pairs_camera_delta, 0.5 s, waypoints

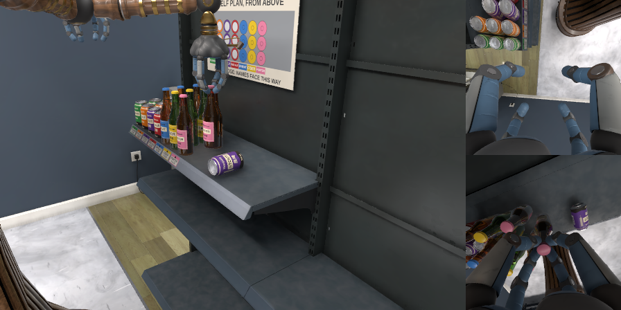R -79 -239 1223, 0 92 38, -48 34 -81, 19, tips 0 -19 178, 20 0 178, 0 19 178, -19 0 178. L -614 -501 1462, -1 93 38, -7 38 -92, 107, tips 0 63 179, 63 0 179, 0 -63 179, -63 0 179. Base. Camera 502, 1 -92 -38

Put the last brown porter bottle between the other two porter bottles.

R: position x=-44 y=-3 z=+53 rotation rx=-0.1 ry=-0.2 rz=+0.4 grip=-15 thumb thumb_x=+0 thumb_y=+28 thumb_z=-19 index index_x=-40 index_y=+0 index_z=-29 middle middle_x=+0 middle_y=-38 middle_z=-29 ring ring_x=+39 ring_y=+0 ring_z=-30 | L: position x=+1 y=+0 z=+0 grip=+1 thumb thumb_x=+0 thumb_y=+0 thumb_z=+0 index index_x=+0 index_y=+0 index_z=+0 middle middle_x=+0 middle_y=+0 middle_z=+0 ring ring_x=+0 ring_y=+0 ring_z=+0 | base forward=+0 left=+0 turn_left=+0.0
